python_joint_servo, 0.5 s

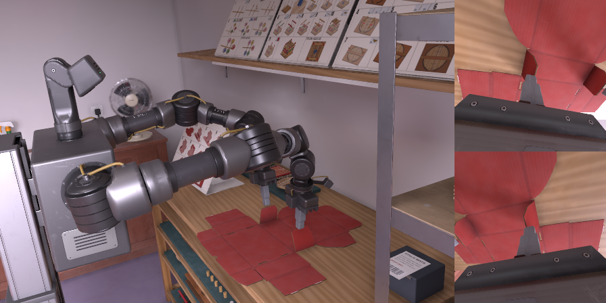R joints 98 3 -117 55 -66 27 -37, 653 -93 86, 0 14 -99, 5 -99 -14, 0. L joints 100 8 -118 63 -63 24 -27, 644 114 85, 1 -13 -99, 5 -99 13, 0. Torso joints 690. Base. Camera 38 -1128 720, 34 89 -30, 92 -38 -9
right.servo_j([1.718, 0.059, -2.045, 0.955, -1.145, 0.468, -0.649])
right.gripper.move(0.000)
left.servo_j([1.745, 0.140, -2.058, 1.107, -1.095, 0.417, -0.480])
left.gripper.move(0.000)
torso.move(0.690)
base.move(0.000, 0.000, 0.000)

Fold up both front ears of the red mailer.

right.servo_j([1.751, 0.365, -1.922, 1.654, -1.215, 0.161, -0.331])
left.servo_j([1.793, 0.385, -1.986, 1.749, -1.155, 0.149, -0.161])
